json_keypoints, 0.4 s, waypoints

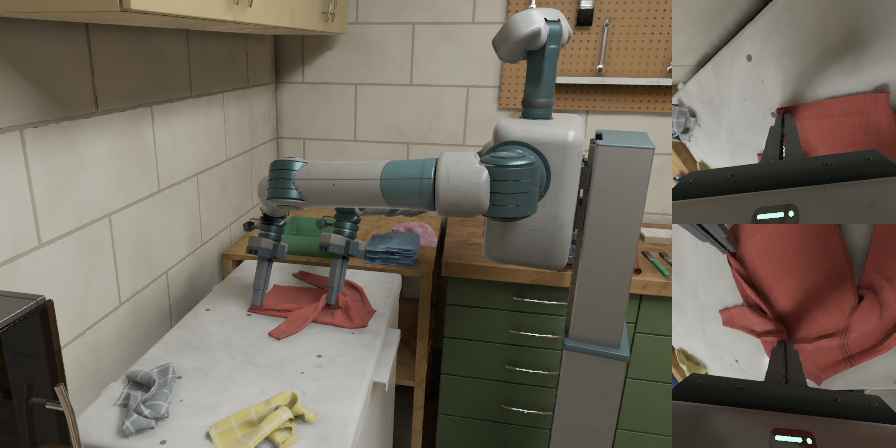R 499 46 41, 0 42 -91, -40 -83 -39, 3. L 689 107 25, 0 42 -91, -7 -90 -42, 4. Base. Camera -35 1243 665, 38 -87 -30, -91 -40 1
{"right": {"points": [499.4, -4.6, 149.8, 503.8, 55.7, 45.5, 494.4, 36.6, 36.6]}, "left": {"points": [689.2, 56.7, 133.9, 688.1, 96.8, 20.2, 689.8, 118.0, 30.1]}, "base": [0.0, 0.0, 0.000]}

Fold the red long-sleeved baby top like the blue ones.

{"right": {"points": [499.9, 0.0, 148.7, 503.9, 59.3, 44.0, 495.8, 42.6, 36.1]}, "left": {"points": [688.9, 59.4, 134.6, 688.2, 98.0, 20.5, 689.8, 118.5, 29.6]}, "base": [0.0, -0.1, 0.000]}
